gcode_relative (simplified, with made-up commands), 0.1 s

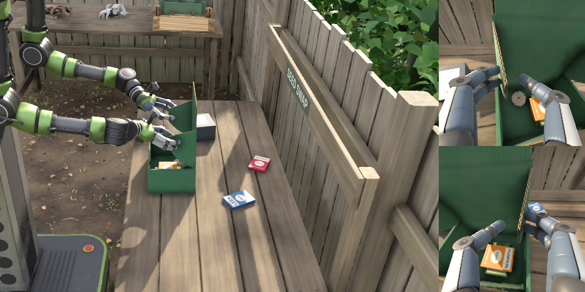R 539 -94 206, 89 16 -42, 18 -98 0, 30, tips 0 -20 142, 12 28 145, -12 26 145. L 538 91 205, 89 -18 -42, -19 -98 0, 28, tips 0 19 143, 12 -27 146, -12 -25 145. Base. Camera 516 -1494 1048, 11 85 -52, 99 -9 6

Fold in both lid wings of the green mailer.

T1 G91 G1 X0.0 Y0.0 Z0.0 A0.0 B0.0 C0.0 S9.9
T2 G91 G1 X0.0 Y0.0 Z0.0 A0.0 B0.0 C0.0 S9.3
T2 M100 (thumb) 0.0 -1.4 -0.1
T2 M100 (index) 0.0 1.6 0.6
